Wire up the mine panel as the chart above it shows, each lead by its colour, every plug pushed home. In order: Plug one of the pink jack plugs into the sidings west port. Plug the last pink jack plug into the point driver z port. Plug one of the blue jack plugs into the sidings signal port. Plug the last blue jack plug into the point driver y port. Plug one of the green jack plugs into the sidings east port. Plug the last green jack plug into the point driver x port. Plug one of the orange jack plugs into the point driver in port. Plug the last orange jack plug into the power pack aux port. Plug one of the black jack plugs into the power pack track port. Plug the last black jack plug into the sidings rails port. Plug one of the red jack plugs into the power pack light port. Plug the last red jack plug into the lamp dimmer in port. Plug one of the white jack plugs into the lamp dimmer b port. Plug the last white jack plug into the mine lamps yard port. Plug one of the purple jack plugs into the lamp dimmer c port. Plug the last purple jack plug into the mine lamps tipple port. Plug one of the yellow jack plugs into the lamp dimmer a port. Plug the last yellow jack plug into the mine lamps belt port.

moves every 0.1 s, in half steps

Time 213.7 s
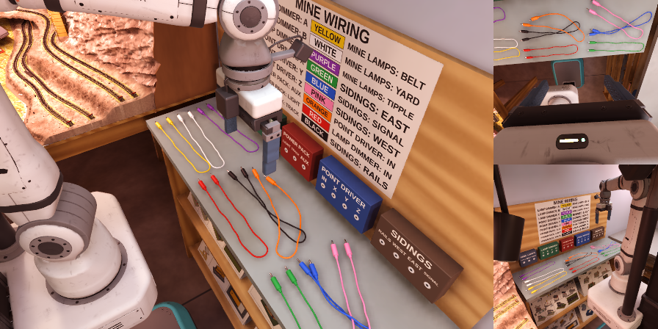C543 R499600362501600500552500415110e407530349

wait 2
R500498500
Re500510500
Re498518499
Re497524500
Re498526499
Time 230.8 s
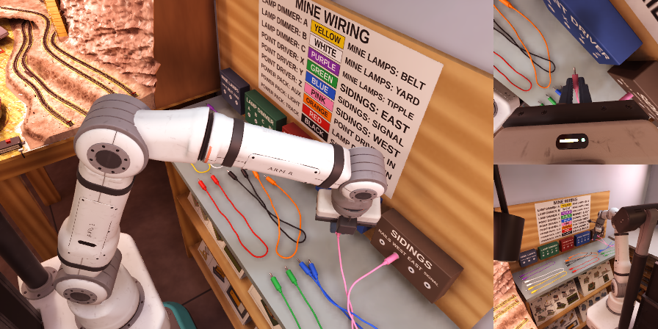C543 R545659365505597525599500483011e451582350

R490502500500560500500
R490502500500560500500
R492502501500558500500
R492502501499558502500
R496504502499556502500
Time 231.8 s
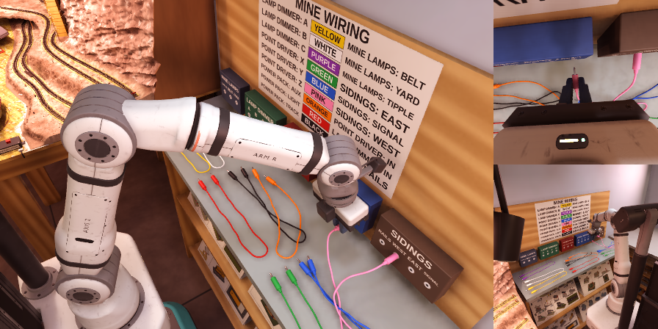C543 R549662370522597514552500414011e447580353

hold
hold
R500498500
R502498501
R506498505
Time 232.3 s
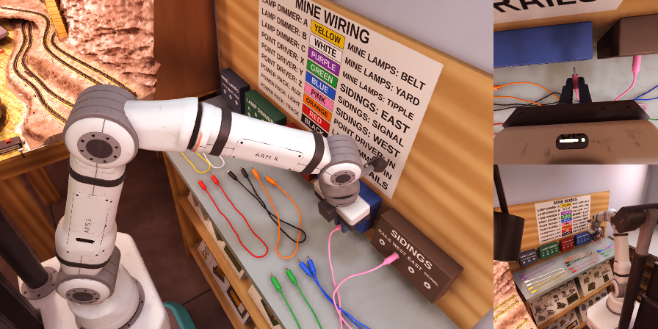C543 R549662370522597514552500415011e447580353

R512500507
R514500508
R514500508
R515498510
R518500512
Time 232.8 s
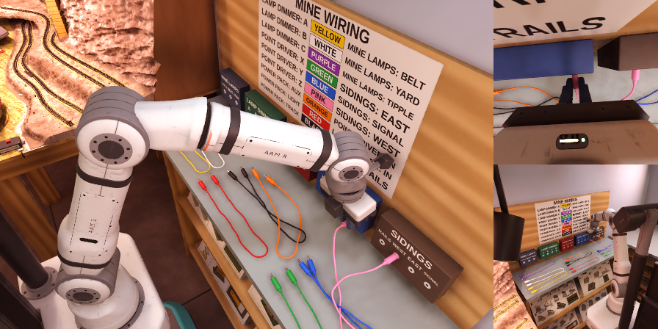C543 R553662372522597514552500415011e450581354

R521500512
R521500512
R518500509
R514500508
hold
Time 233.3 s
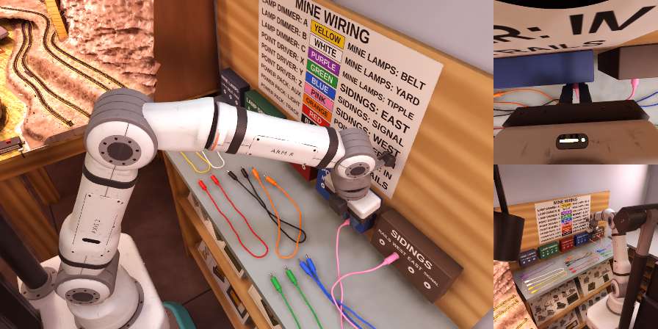C543 R554662373520597513552500415011e453583355

hold
hold
hold
hold
R506500502
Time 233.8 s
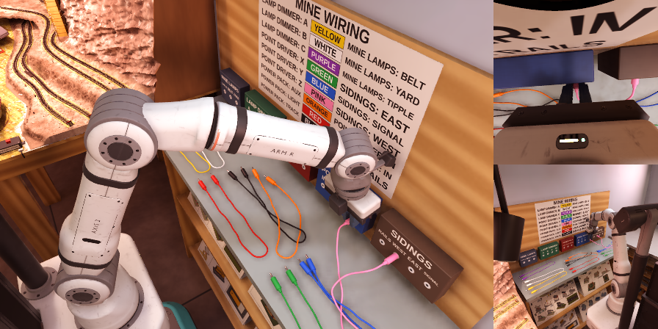C543 R554662373520597513552500415011e453583355

R498500499
R497500498
hold
hold
R500500500500500500500
hold
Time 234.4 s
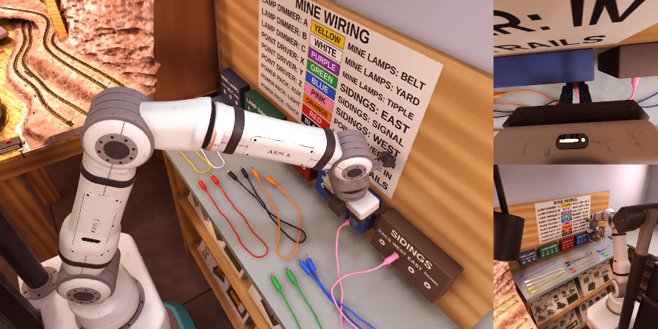C543 R554662373523596514552500415011e452582355

hold
hold
R498500499500500500515
R498500499500500500510
hold
R500498500
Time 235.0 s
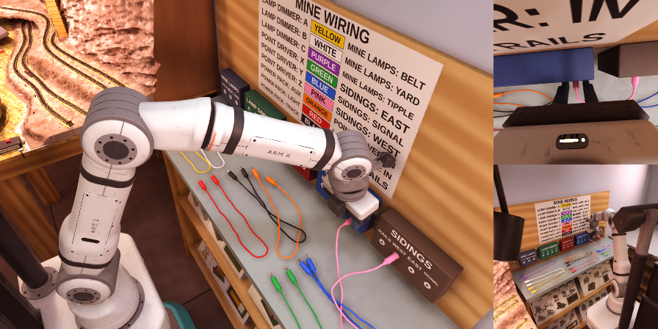C543 R554662373523596514552500415026e452582355

hold
hold
hold
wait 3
R495490496
R486480492
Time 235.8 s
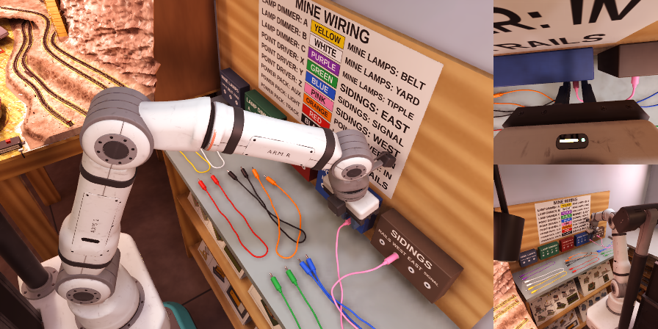C543 R554661373522596514552500415021e451582354

R474462482500494500500
R465452477499484502500
R464464474500466500500
R470488474500448500500
R474502474500440500500
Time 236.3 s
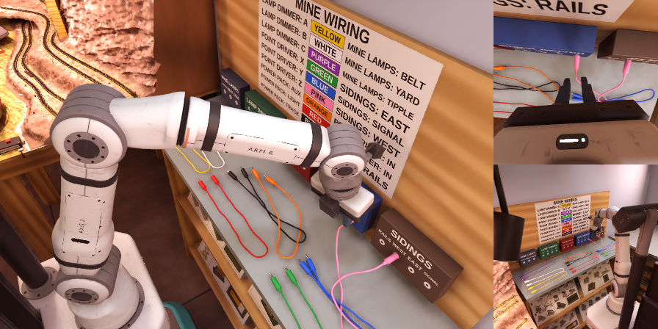C543 R546653367519596518571500429021e444579352

R473504476502440501500
R472502475502442501500
R472502475500442500500
R472502475500440500500
R472502475500440500500
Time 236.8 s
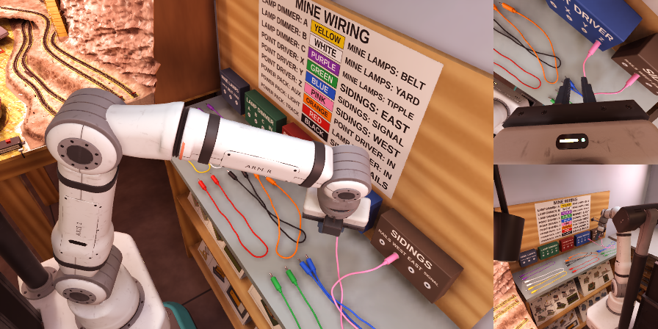C543 R539654360506596526597500476021e444579349

R473502473500440500500
R473504476500442500500
R475514477500446500500
R478526480499454502500
R486530489499472502500
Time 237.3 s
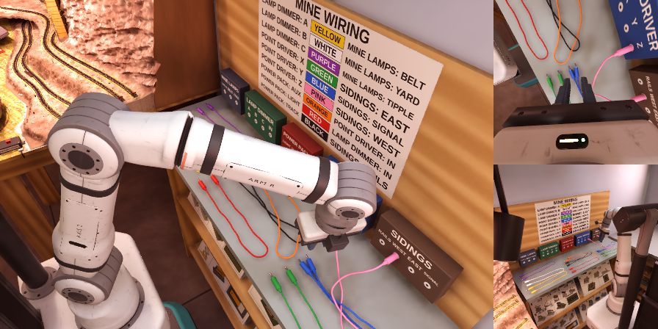C543 R532657354493597525596500526021e446580347

R495526496500490500500
R498516499
hold
hold
hold
hold
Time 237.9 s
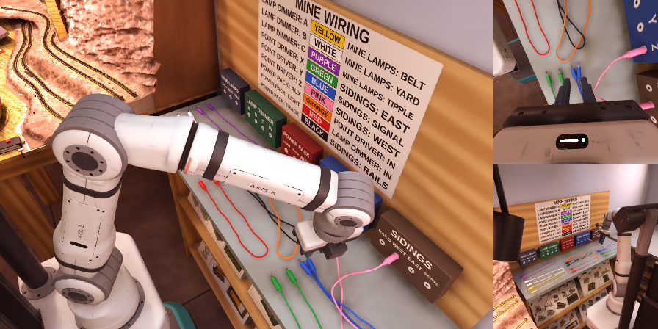C543 R531661353492597525595500531021e447580347

R499504504
R498512512
R498526522
R496538530
R493548541500502500500
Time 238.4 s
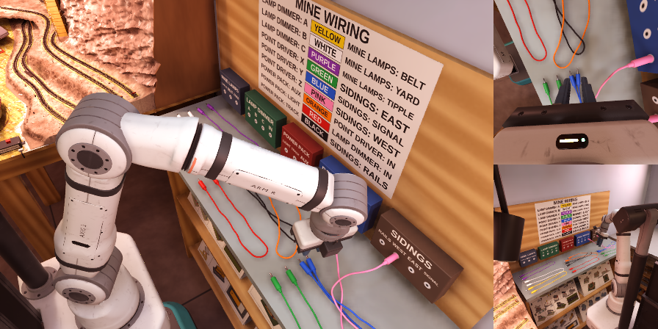C543 R531667359492597525595500530021e447580348

R494552543
R494552536500502500500
R497548523
R499536504
R504524488
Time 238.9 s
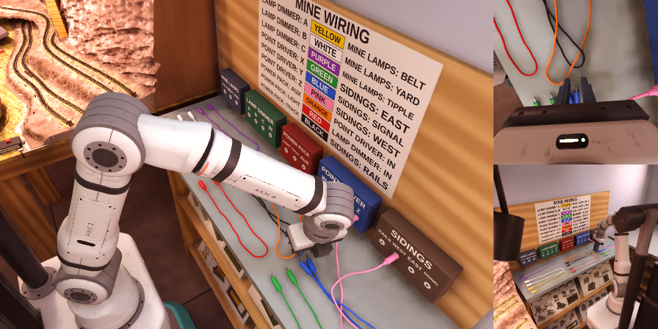C543 R530679365492597525596500529021e451581350

R507512475
R511504467
R511500467
R508500473
R505500481
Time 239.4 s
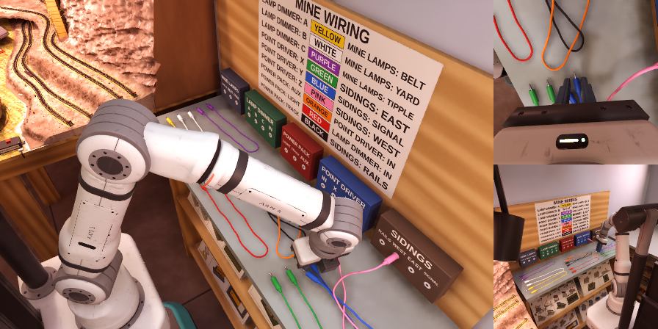C543 R532680357492597525596500529021e453583348

R503500490
R502500494
hold
hold
R500498500500500500497
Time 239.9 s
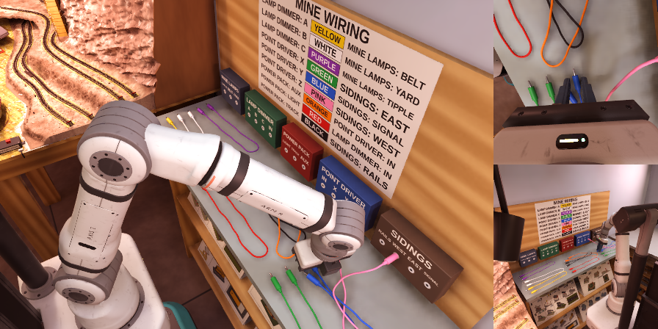C543 R533680356492597525596500529021e454583347

R500500500
hold
R500500500500500500482
hold
hold
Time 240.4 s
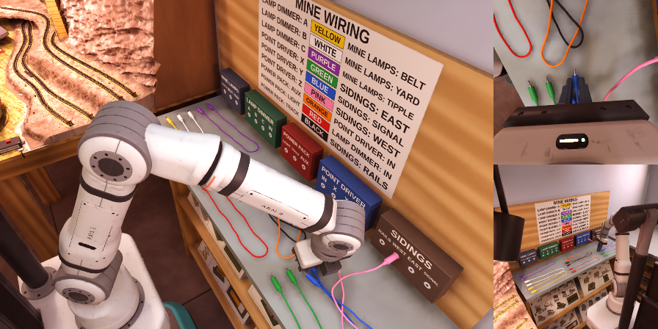C543 R533680356492597525596500529011e454583347

hold
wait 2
R498490499
R498476499
R500452500
R502430501
